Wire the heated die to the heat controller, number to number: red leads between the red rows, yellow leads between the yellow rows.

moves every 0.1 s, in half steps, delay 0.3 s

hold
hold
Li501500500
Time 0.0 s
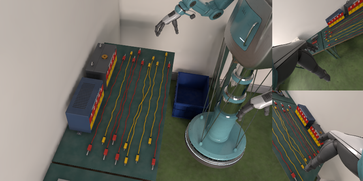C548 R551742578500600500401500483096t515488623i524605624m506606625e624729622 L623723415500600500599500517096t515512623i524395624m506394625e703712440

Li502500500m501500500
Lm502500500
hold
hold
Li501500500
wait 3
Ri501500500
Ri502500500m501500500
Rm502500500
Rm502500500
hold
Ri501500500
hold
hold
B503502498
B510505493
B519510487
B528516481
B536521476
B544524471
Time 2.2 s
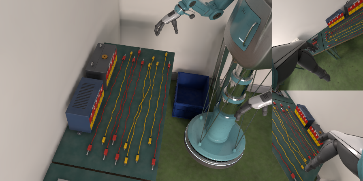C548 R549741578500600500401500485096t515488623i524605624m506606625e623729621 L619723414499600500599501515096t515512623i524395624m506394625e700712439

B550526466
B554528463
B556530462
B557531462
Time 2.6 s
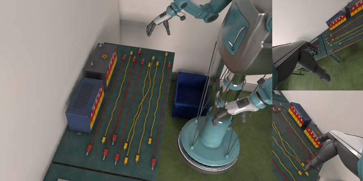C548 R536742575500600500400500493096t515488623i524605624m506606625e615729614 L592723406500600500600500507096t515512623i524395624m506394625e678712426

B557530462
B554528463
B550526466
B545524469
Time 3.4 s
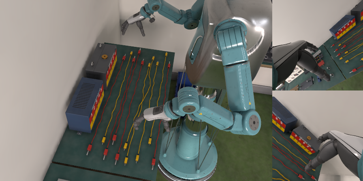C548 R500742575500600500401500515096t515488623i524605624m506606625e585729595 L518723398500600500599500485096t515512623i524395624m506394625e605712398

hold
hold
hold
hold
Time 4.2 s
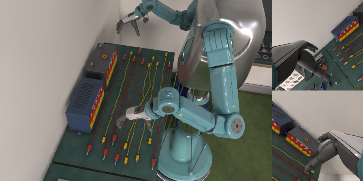C548 R494742576500600500402500519096t515488623i524605624m506606625e579729592 L505723398500600500598500481096t515512623i524395624m506394625e589712394

R498536501e497538495 L498534501e501532497
R498546501e500546496 L498544501e502540499
R500554500e505548496 L500554500e504544503
R500552500e505546496 L500554500e504544505
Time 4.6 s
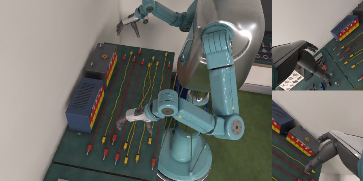C548 R494745576500600500402500519096t515488623i524605624m506606625e579731591 L505726398500600500598500481096t515512623i524395624m506394625e589714394

R500544500e501544497 L500546500e501540502
R500540500e499544498 L500542500e500540500
R500542500e498544496 L500540500e500540500
R500542500e498544496 L500542500e500540500
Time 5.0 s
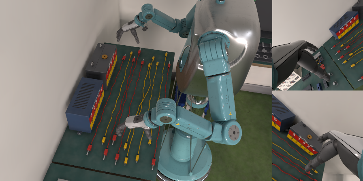C548 R494756576500600500402500519096t515488623i524605624m506606625e579741590 L505737398500600500598500481096t515512623i524395624m506394625e590723394

R500540500e497544499 L500540500e500540500
R500540500e496544500 L500540500e498540501
R500540500e497544499 L500540500e498540501
R500542500e498544496 L500542500e501540502
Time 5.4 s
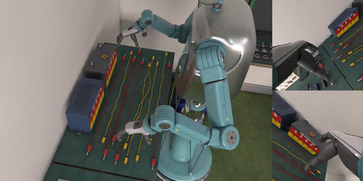C548 R494765576500600500402500519096t515488623i524605624m506606625e579751590 L505747398500600500598500481096t515512623i524395624m506394625e590732394

R500540500e498544496 L500540500e501540502
R500538500e496544497 L500538500e500538500
R500532500e493544499 L500532500e496536497
R500520500e490532498 L500520500e496526497
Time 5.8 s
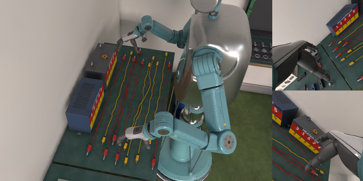C548 R494774576500600500402500519096t515488623i524605624m506606625e579760589 L505755398500600500598500481096t515512623i524395624m506394625e590740395

Re495514498
R500498500 L502500499
hold
hold
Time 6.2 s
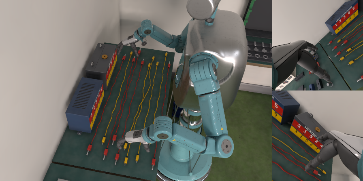C548 R494780576500600500402500519096t515488623i524605624m506606625e578769589 L504761398500600500598500481096t515512623i524395624m506394625e590748394

hold
E504499
E521494
E544488
E558484
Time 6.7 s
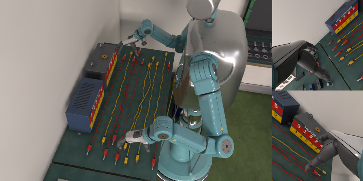C548 R494779576500600500402500519096t515488623i524605624m506606625e577769589 L505761398500600500598500481096t515512623i524395624m506394625e590748394

E551487
hold
hold
hold
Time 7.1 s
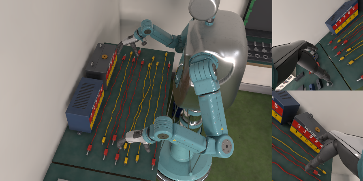C548 R494780576500600500402500519096t515488623i524605624m506606625e577769589 L505761398500600500598500481096t515512623i524395624m506394625e590748394

hold
hold
hold
hold
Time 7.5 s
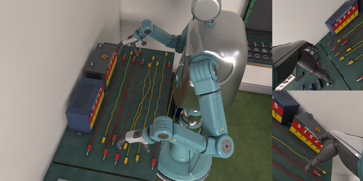C548 R494780576500600500402500519096t515488623i524605624m506606625e577769589 L505761398500600500598500481096t515512623i524395624m506394625e590748394

R501504504t500505501i500491501m500494500 L497504505t500495501i500509501m500506500
R502506510t500510501i500486501m500489500 L492510512t500490501i500514501m500511500
R503508518502500500500t500512501i500486500m500488500 L487514517498500500500t500488501i500514500m500512500
R504510522t500513500i500489500m500488500 L484518523t500487500i500511500m500512500
R505514526502500500500t500512500i500488500m500488500 L483524528498500500500t500488500i500512500m500512500
R508516529t500512500i500487500m500488500 L479526530498500500500t500488500i500513500m500512500
R506516531502500500500t500512500i500488500m500488500 L477526531t500488500i500512500m501512500
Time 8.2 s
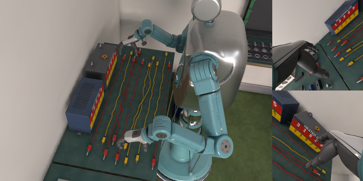C548 R495781578500600501402500519081t515497624i524592625m506596625e579769590 L503763400500600500598500481081t515503624i524408625m506404625e589748394

R506516531502500500500t500511500i500488500m500488500 L478528533498500500500t500489500i500512500m501512500
R506516531502500500500t500510500i500488500m500488500 L478528533t500490500i500512500m500512500
R506516531t500509500i500495500m500488500 L480528532498500502500t500491500i500505500m500512500
R506516531502500500500t500510500i500495500m500495500 L479528530498500502500t500490500i500505500m500505500
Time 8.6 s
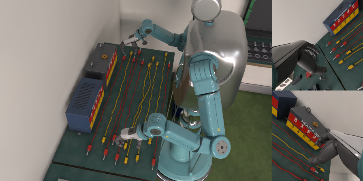C548 R496784584500600502402500519052t515512624i524577625m506581625e582769593 L499768407500600498598500481051t515488624i524423625m506419625e587750395

R508516531t500509500i500497500m500495500 L478528533498500500500t500491500i500503500m500505500
R506516531502500500500t500504500m500496500 L478526533498500500500t500496500m500504500
R506516531502500500500m500498500 L477526531498500500500m500502500
R506516531502500500500t500505499i499497499m500497499 L480528532498500500500t500495499i499503499m500503499
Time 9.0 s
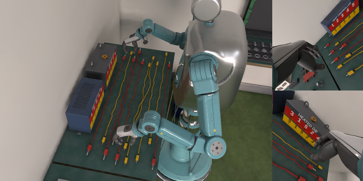C548 R497787591501600503402500519028t515524625i524567626m506568625e586768596 L494774414499600497598500481028t515476625i524433626m507433625e584752397

R506514531502500500500t500501500i500499500m500499500 L480528532t500499500i500501500m500501500
R506516531502500500500 L478528533498500500500
R506516531i500501500 L477526531i500499500
R506516531502500500500 L477526531498500502500
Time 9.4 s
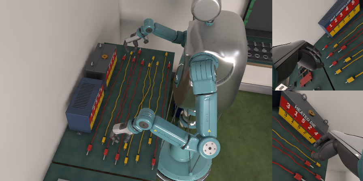C548 R499791598501600504402500519020t515529624i524563625m506564625e589767599 L490780420499600495598500481019t515471624i524437625m507436625e579755399

R506516531 L479528530
R506516531502500500500 L480528532498500500500
R506518529502500500500 L478528533
R504518530 L478528533498500500500
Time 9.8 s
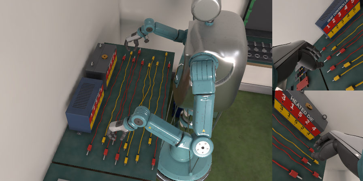C548 R500794604501600506402500519019t515530625i524563625m506564625e592766602 L485786427499600494598500482018t515470625i524437625m507436625e574758402

R504516532504500499500 L477528531
R506516531 L477528531498500500500
R506518529 L477528531
R504518530502500500500 L477528531498500502500
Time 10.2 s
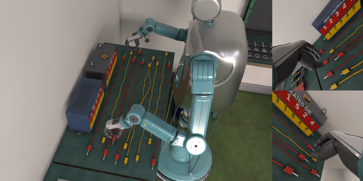C548 R501798611502600507402500518019t515530625i523563625m506564625e595765604 L480792434499600492598500482019t515470625i523437625m507436625e569762407

R502518530 L477530531
R501520528 L477530529498500500500
R499522527502500502500 L477530527
R494526523 L476532525498500500500
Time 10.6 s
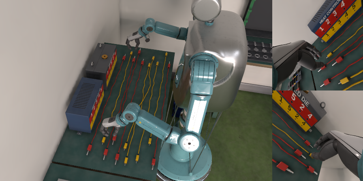C548 R502801618502600509402500518019t515530625i523563625m506564625e596764606 L475798441498600491598500482019t515470625i523437625m507436625e565765413

R489526518502500500500 L476532523
R486524511502500500500 L478530514498500500500
R487522505502500500500 L481526508
R490516502502500500500 L485518505498500502500
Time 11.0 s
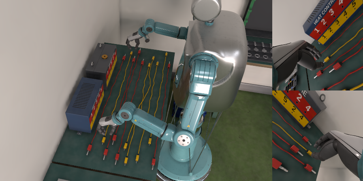C548 R502806624502599510402500518019t515530625i523563625m506564625e596763607 L470805447498599490598500482019t515470625i523437625m507436625e561767419

R492510501502500500500 L491512504498500502500
L496508501
hold
hold
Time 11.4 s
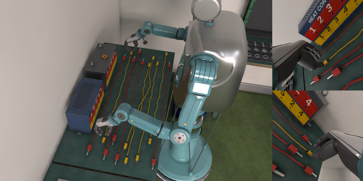C548 R499811625502599511402500518019t515530625i523563625m506564625e593764606 L466810449498599489598500482019t515470625i523437625m507436625e557768423

hold
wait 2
R500514500 L500512500
R498528500 L500526500
R498536500 L500538500500502498500
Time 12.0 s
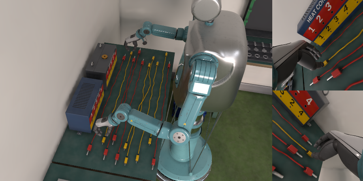C548 R498811625502599512402500518019t515530625i523563625m506564625e593764606 L465811449498599488598500482019t515470625i523437625m507436625e557768423

R498538502 L500538500
R500532500 L498530500
R502522500 L500520500
R502510500 L500510500
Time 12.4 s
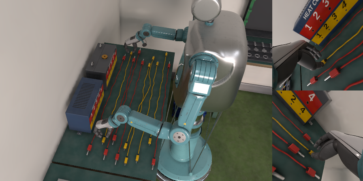C548 R498816626502599512402500518019t515530625i523563625m506564625e592765605 L465816449498599488598500481019t515470625i523437625m507436625e557768424

R500504500
hold
Rt500504500i500499501m500497500 Lt500496500i500501501m500503500
Rt500506500i500497501m500495500 Lt500494500i500503501m500505500
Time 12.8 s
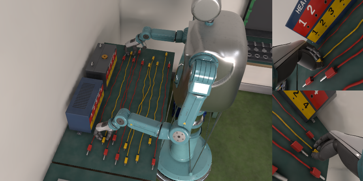C548 R498821626502599512402500518019t515530625i523563625m506564625e592765604 L465821449498599488598500481019t515470625i523437625m507436625e557769425

Ri500496500m500495500 Li500504500m500505500
Rt500505500i500494500m500494500 Lt500495500i500506500m500506500
Rt500501500i500494500m500499500 Lt500499500i500507500m500501500
Ri500494499
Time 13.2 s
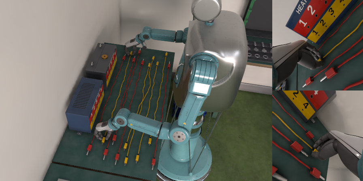C548 R498821626502599512402500518013t515533625i523562626m506560626e591765604 L465821449498599488598500481013t515467625i523438626m507440626e557769425

Rt500505499i500498499m500497499 Lt500494498i500502498m500504498
Rt501511497i499497498m500494498 Lt501489497i499503498m499506498
Rt501515495i499495498m500492497 Lt501484495i499506497m499508497
Rt501516495i499493498
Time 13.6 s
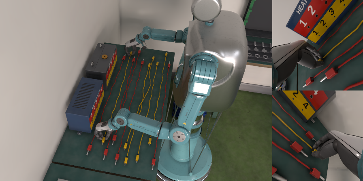C548 R498821626502599512402499518010t515533625i524557626m506559626e591765604 L465820449498599488598500481010t515467625i524442627m507441626e557769425

R502500500t501514495 L502502500
R506492497502496498500m499492496 L504492501498504500500
R507482495502488500500 L511480504500510500500
R510466488500476500500 L516466507500522500500t500488496
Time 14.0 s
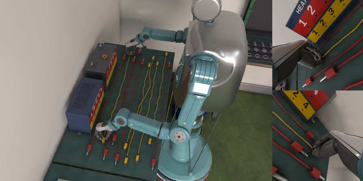C548 R498821626502599512402500518007t516536625i524557626m507558626e591765604 L465821449498599488598500481007t516464625i524442625m506442626e557769425

R513458481498468500500 L519458513500534500500t500491497i499505498m500506497
R510456469500464500500 L519454527500538500500
R506458456500462500500 L520456541500538500500t500490497
R498464447500460500500 L516466552500538498500i499504499m500505498
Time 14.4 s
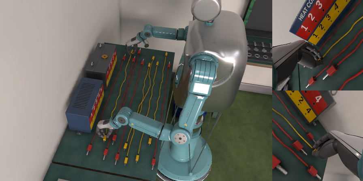C548 R500816624501599513400500506006t516536624i524557626m506558626e594763607 L468816450496599488595500470007t516464625i524442625m506442626e558768421

R491472443498460500500 L513474559500540498500
R486478439498462498500 L512480563502540500500
R486482439500462498500 L510484563502538500500
R486486438500462500500 L508486566500538500500
